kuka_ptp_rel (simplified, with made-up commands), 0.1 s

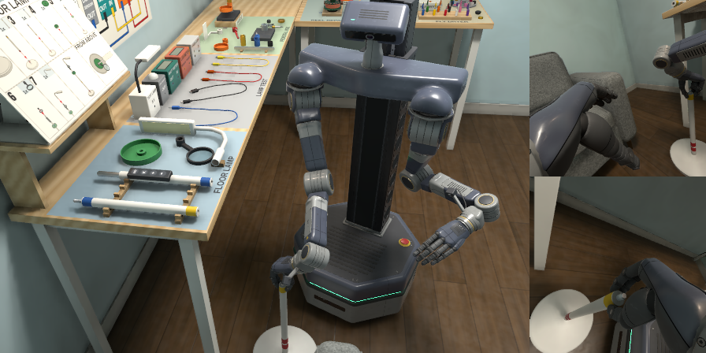R joints -40 44 24 38 -47 -100 124, 495 -67 426, 1 0 -100, -14 -99 0, 17, tips 14 30 124, 23 63 124, 6 62 125, -10 43 56, -22 41 51. L joints 5 -22 61 111 91 -92 -56, 286 308 596, 40 -50 -77, -86 9 -50, 96, tips 15 12 123, 21 -106 124, 4 -106 125, -13 -107 122, -28 -104 102. Torso joints 279. Base. Camera 1308 442 1604, -66 -45 -60, -53 84 -5

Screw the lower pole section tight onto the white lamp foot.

R: PTP_REL {A1 2.72, A2 3.83, A3 1.85, A4 -6.83, A5 0.81, A6 -0.33, A7 8.35}
R: GRIP(2.4)
L: PTP_REL {A1 0.04, A2 -0.04, A3 -0.01, A4 0.03, A5 0.05, A6 -0.01, A7 -0.02}
